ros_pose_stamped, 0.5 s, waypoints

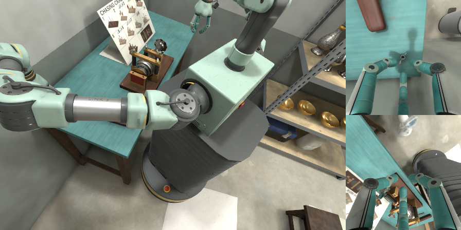R 385 -337 1031, 0 0 -100, -76 65 0, 28, tips 0 -22 147, 19 11 147, -19 11 147. L 529 468 861, 0 0 -100, -77 64 0, 32, tips 0 24 146, 21 -12 146, -21 -12 147. Base. Camera -83 478 1522, 27 -50 -83, -71 -68 18
right_pose: {position: {x: 0.3853, y: -0.3366, z: 1.0306}, orientation: {x: -0.421, y: 0.907, z: -0.002, w: 0.001}}
right_gripper: {position: 0.0277}
right_thumb: {thumb_x: 0.0000, thumb_y: -0.0217, thumb_z: 0.1468}
right_index: {index_x: 0.0190, index_y: 0.0110, index_z: 0.1466}
right_middle: {middle_x: -0.0192, middle_y: 0.0105, middle_z: 0.1468}
left_pose: {position: {x: 0.5289, y: 0.4676, z: 0.8607}, orientation: {x: -0.425, y: 0.905, z: 0.000, w: 0.000}}
left_gripper: {position: 0.0317}
left_thumb: {thumb_x: 0.0000, thumb_y: 0.0240, thumb_z: 0.1464}
left_index: {index_x: 0.0205, index_y: -0.0120, index_z: 0.1464}
left_middle: {middle_x: -0.0206, middle_y: -0.0119, middle_z: 0.1468}
base: {forward: 0.0000, left: 0.0000, turn_left: 0.000}

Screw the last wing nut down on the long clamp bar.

right_pose: {position: {x: 0.3852, y: -0.3367, z: 1.0306}, orientation: {x: -0.421, y: 0.907, z: -0.002, w: 0.001}}
right_thumb: {thumb_x: 0.0000, thumb_y: -0.0214, thumb_z: 0.1461}
right_index: {index_x: 0.0182, index_y: 0.0103, index_z: 0.1464}
right_middle: {middle_x: -0.0188, middle_y: 0.0110, middle_z: 0.1468}
left_pose: {position: {x: 0.5252, y: 0.4636, z: 0.8142}, orientation: {x: -0.425, y: 0.905, z: 0.000, w: 0.000}}
left_gripper: {position: 0.0304}
left_thumb: {thumb_x: 0.0000, thumb_y: 0.0237, thumb_z: 0.1472}
left_index: {index_x: 0.0206, index_y: -0.0122, index_z: 0.1463}
left_middle: {middle_x: -0.0207, middle_y: -0.0119, middle_z: 0.1468}
base: {forward: -0.0001, left: 0.0000, turn_left: 0.000}
